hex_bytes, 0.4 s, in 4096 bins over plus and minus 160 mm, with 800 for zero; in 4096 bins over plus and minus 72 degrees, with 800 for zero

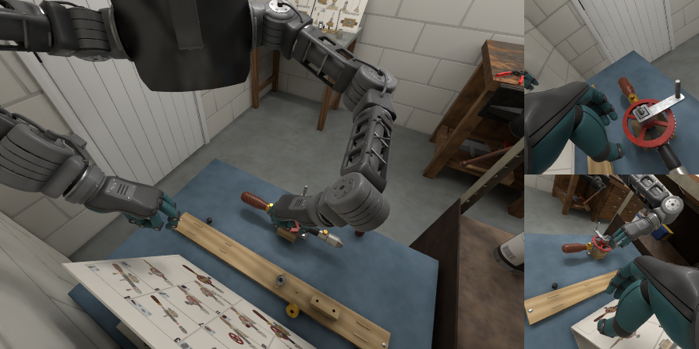R -217 422 256, 0 100 0, 100 0 5, 42, tips 15 18 124, 24 76 125, 6 76 125, -10 40 66. L 76 495 294, 2 100 5, 87 0 -49, 39, tips 15 -20 125, 24 -74 126, 6 -73 125, -10 -40 66. Base. Camera 614, 1 73 68, 100 -1 0

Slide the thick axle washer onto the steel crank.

8008008008008008008ED8008008008008008008008008008008008007F38068038008008009447FF82880D7F47D580D80083C7E7800800800800800800
